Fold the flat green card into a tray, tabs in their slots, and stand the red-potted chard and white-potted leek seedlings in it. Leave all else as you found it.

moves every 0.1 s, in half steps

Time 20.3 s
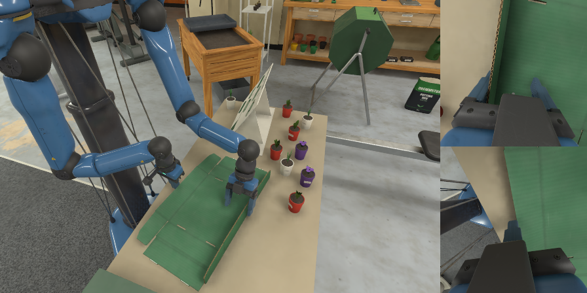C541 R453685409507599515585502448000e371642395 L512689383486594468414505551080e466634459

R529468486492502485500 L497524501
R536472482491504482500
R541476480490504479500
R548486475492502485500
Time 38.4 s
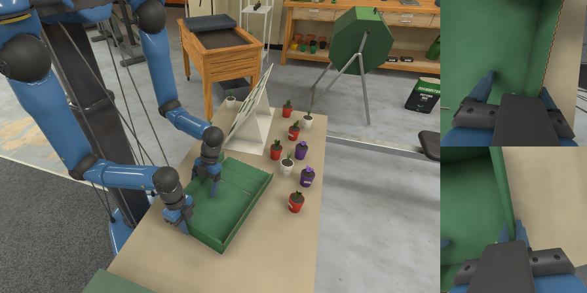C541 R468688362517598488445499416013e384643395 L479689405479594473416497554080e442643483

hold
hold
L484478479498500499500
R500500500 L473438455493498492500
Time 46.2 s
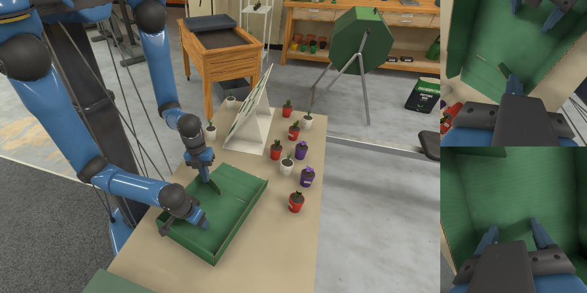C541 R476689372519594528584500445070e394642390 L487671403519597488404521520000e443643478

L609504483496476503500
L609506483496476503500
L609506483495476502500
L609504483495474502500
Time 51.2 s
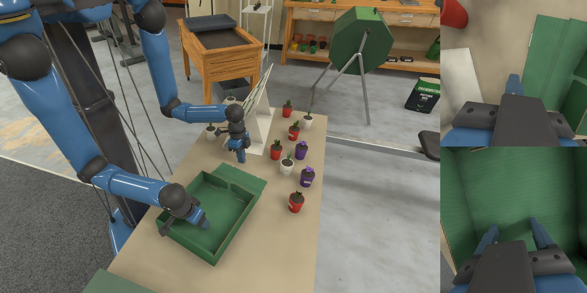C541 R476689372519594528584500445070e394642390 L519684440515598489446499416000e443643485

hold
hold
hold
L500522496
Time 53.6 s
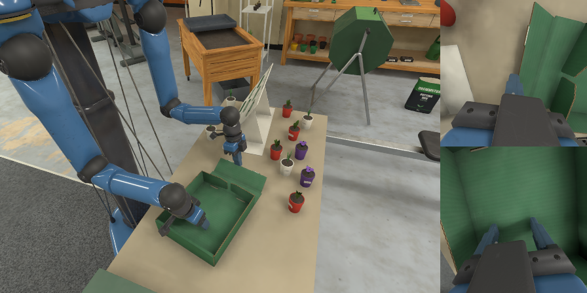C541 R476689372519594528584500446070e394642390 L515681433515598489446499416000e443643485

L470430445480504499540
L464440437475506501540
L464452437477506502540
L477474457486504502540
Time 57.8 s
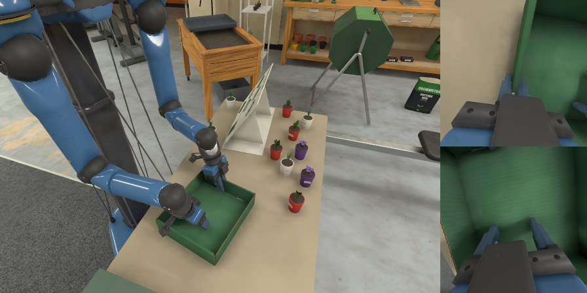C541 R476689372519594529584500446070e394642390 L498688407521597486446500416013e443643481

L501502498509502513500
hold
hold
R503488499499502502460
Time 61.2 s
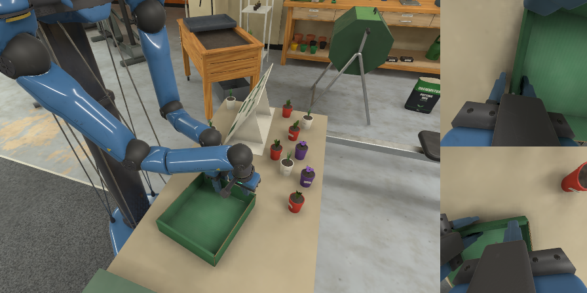C541 R521675392516596523584499446000e434627389 L498688407515598490445500416033e445642478

R489458490496510503540 L505416498498500499500
R482424487498522499540 L497398501488500492500
R465418480499532497540 L484396510479500485500
R450434475499536497540 L471396517479500485500
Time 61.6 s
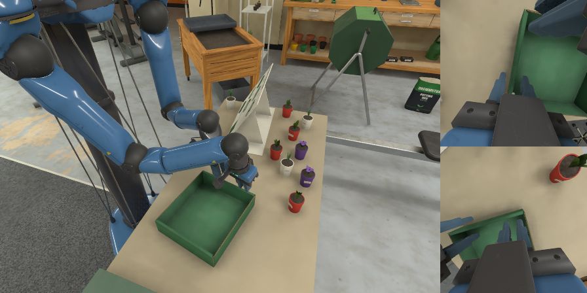C541 R518664389518596520577499436016e430629389 L498670407519597484445497416033e444643480

R440454468501538498540 L464406522483500489500
R433480460502538496540 L445446533486500493500
R432500457501536498500 L430484541488500496500
R454504471500522500500 L451500531
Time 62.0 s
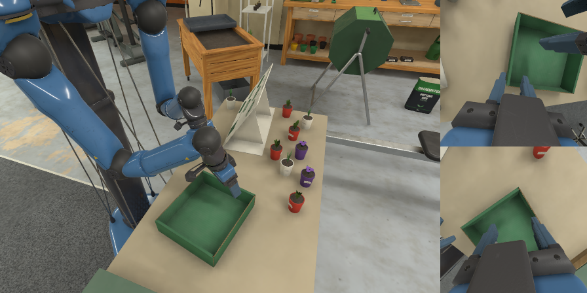C541 R504655382525596514556498417074e417636388 L488654413526592472445490417033e437643491

R482502491
L499504502
hold
hold
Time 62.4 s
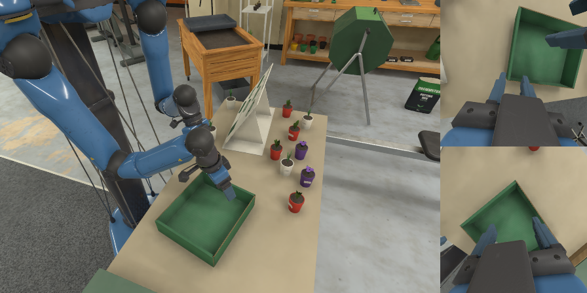C541 R500655379526596513551498414078e416636388 L484654416526592470445489417033e436643493

L498504499
hold
R496500504
R496500504
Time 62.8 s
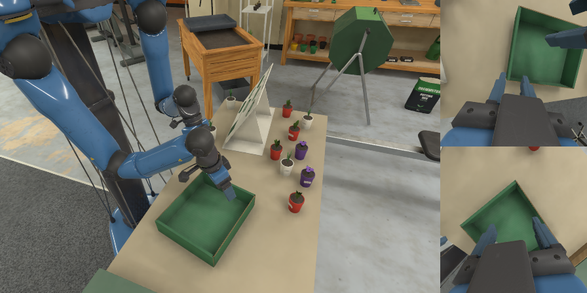C541 R500655380526596513551498414078e416636388 L484654416526592470445489417033e436643493

hold
hold
R500502500 L500500500
R500492500e503488499 L500492500e502490496
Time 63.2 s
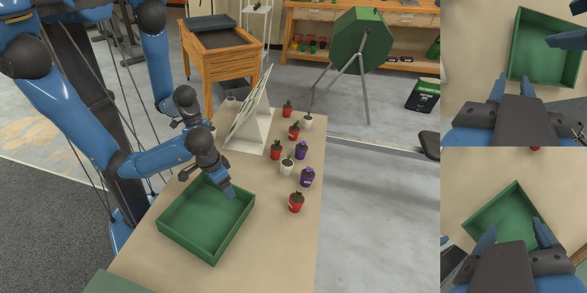C541 R500655380526596513551498414078e415636388 L484654416526592470445489417033e436643493

R500476500e503474499 L500478500e501474498
R500462500e503460499 L500462500e502462496
R499454502e505456498 L500452500e504458493
R500452500e505456498 L500452500e504458491
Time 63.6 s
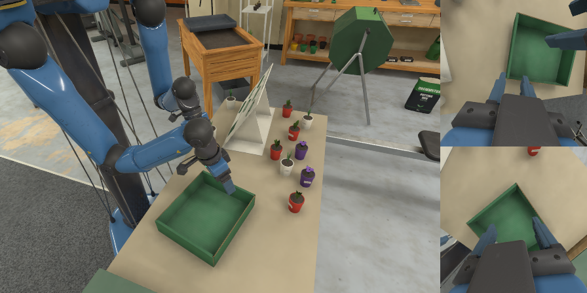C541 R500647380526596513551498414078e416629388 L484645416526592470445489417033e436636492

R500456500e505458498 L500458500e503460495
R500462500e503458499 L500462500e502460496
R500462500e503458499 L500462500e502460496
R500462500e503458499 L500464500e501460498
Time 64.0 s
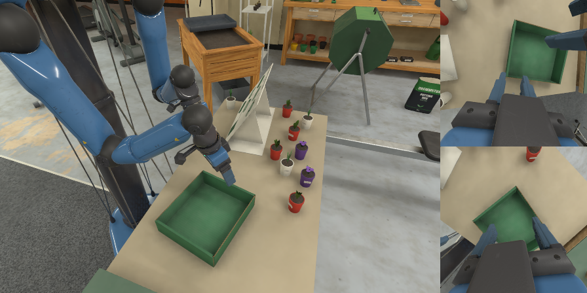C541 R500637380526596513551498414078e416620388 L484636416526592470445489417033e436627492

R500472500e498460499 L499472502e498460504
R500488500e496474500 L499488502e497472505
hold
hold
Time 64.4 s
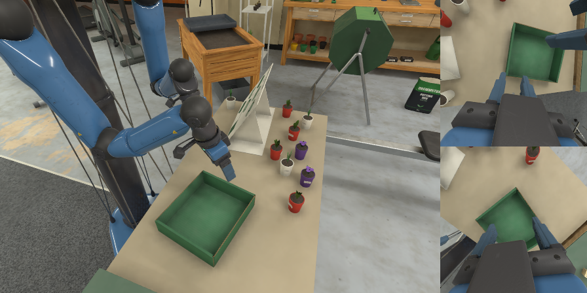C541 R500633380526596513551498414078e415614388 L484632416526592470445489417033e436621493

hold
hold
hold
L498500499 B502506505
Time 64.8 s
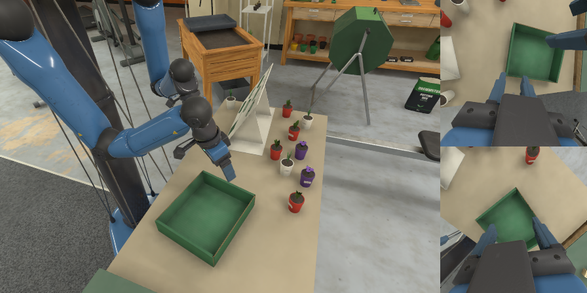C541 R500633380526596513551498414078e415614388 L484632416526592470445489417033e436621493

B506518514
B511533525
B515545533
B516553539
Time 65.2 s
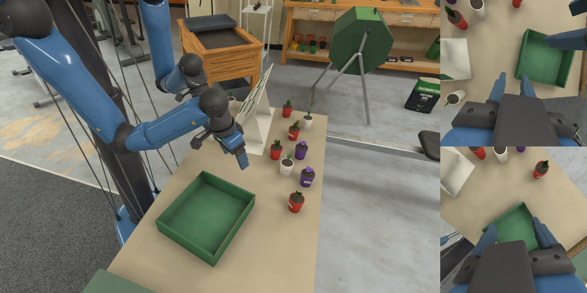C541 R510632391526595515555498417078e430614398 L492631426528592472449490414033e443621504

B516554540
B515549537
B512539529
B508525519
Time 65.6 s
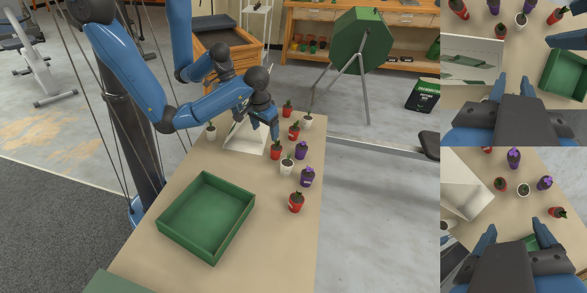C541 R540634428522596516565498424078e451615418 L518633461530592475461487409033e454621525

B503509509
hold
hold
hold
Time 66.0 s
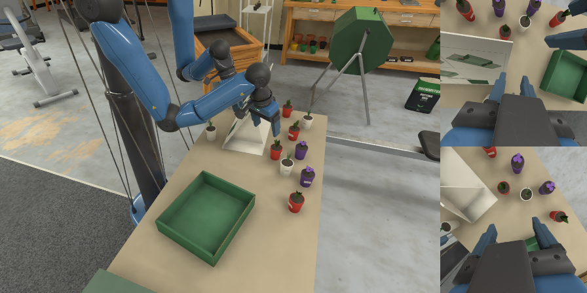C541 R539633429523596517566498425078e452615420 L516631461531592476462489408033e455621527

hold
hold
hold
hold
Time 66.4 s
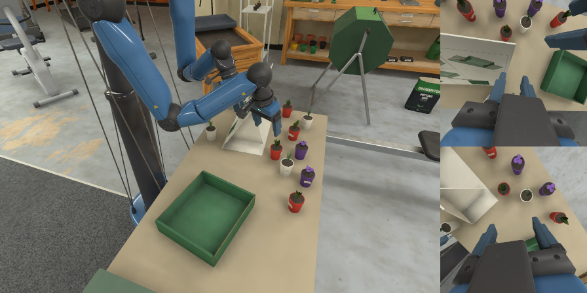C541 R541633430523596517567498425078e453615420 L518632463531592475462488408033e455621527

hold
hold
R522500533 L491500518502508496540 B500500500
R554502576 L492502547502516492540
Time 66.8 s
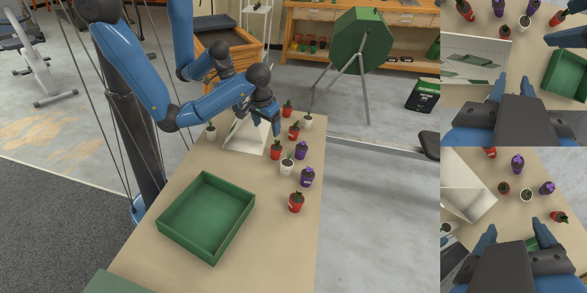C541 R541633431523596518566498425078e454614421 L516631463532592476459490409033e454621529

R562506591499498502500 L494504557503520490540
R555514583501498503500 L493504555504520491540
R538546555 L487508545504520491536
R520582528 L485516535504520491500
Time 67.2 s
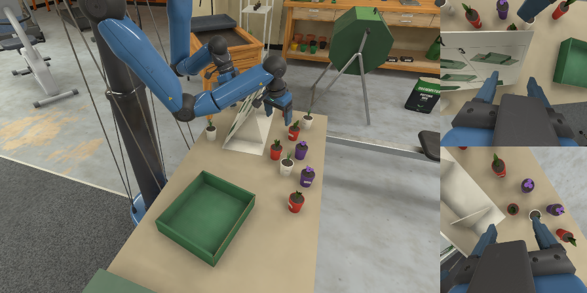C541 R555638450521596518567499426078e464610427 L516632476534590472445495416071e444618539

R511600519502500501500 L487530527504520491500
R511596519502498501500 L489538521504518491500
R507560513 L493528514503510495500
hold
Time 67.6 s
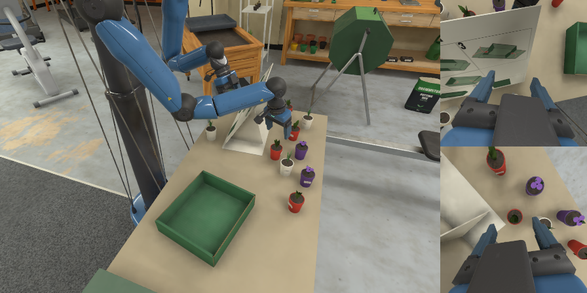C541 R557656453520596519568500427078e464610428 L514638481535589470435500424078e433615545

R498504499 L496502498
hold
hold
hold
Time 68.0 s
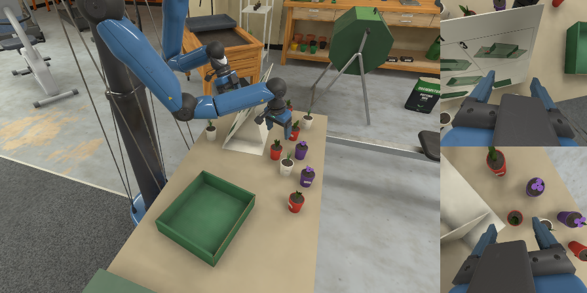C541 R558656454520596519568500427078e464610428 L514638482535589470435500424078e433615545

R495500497 L494500495
L491500496
R495500497 L489500495
R495498497 L487500494
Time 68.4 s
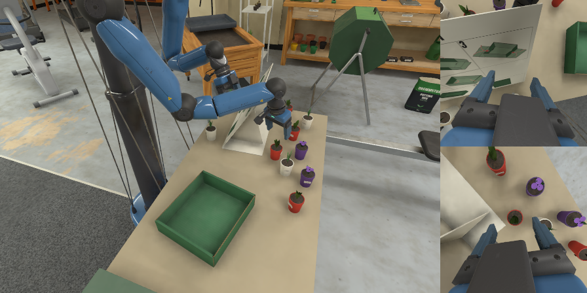C541 R557656453520596519568500427078e463610428 L514638482535589470435500424078e433615546

hold
L494500495
hold
hold
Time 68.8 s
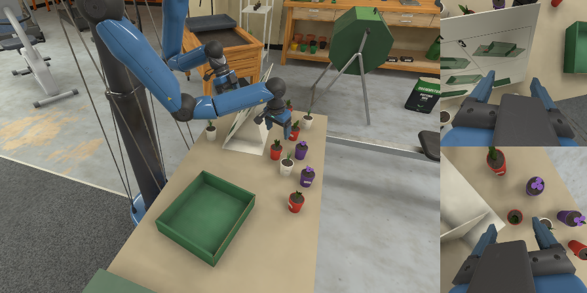C541 R557656453520596519568500427078e463610428 L513638482535589470435500424078e433614546

R500542500
R502582501
R501596503
R502588501
